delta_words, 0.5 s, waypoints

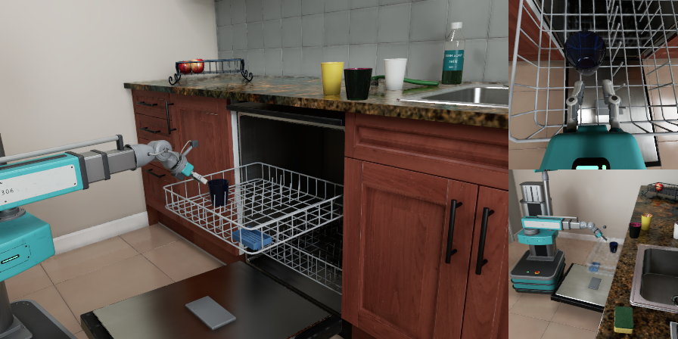R -207 434 1370, 60 68 43, 64 -7 -77, 26. Camera 1062, -1 28 96, 100 4 0

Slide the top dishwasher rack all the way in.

R left 45 down 6 near 116 tipaway 2 tipleft 5
